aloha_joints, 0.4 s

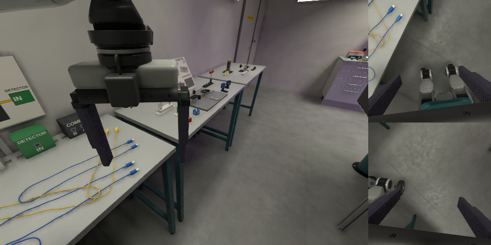R joints 30 122 -23 100 119 -95 -3, 281 -543 233, 0 0 -100, 0 -100 0, 128. L joints 126 22 -91 98 125 -98 78, 367 55 273, 0 0 -100, 0 -100 0, 128. Torso joints 362. Base. Head -4 32. Camera 158 -6 474, 85 -5 -53, -6 -100 0
[2.194, 0.391, -1.583, 1.705, 2.176, -1.710, 1.355, 1.00, 0.529, 2.133, -0.402, 1.744, 2.079, -1.666, -0.060, 1.00, 0.362, 0.000, 0.000, 0.000, -0.061, 0.556]

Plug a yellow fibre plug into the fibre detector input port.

[2.192, 0.396, -1.583, 1.705, 2.175, -1.711, 1.350, 1.00, 0.513, 2.129, -0.387, 1.742, 2.079, -1.667, -0.053, 1.00, 0.362, 0.059, 0.003, 0.099, -0.061, 0.556]
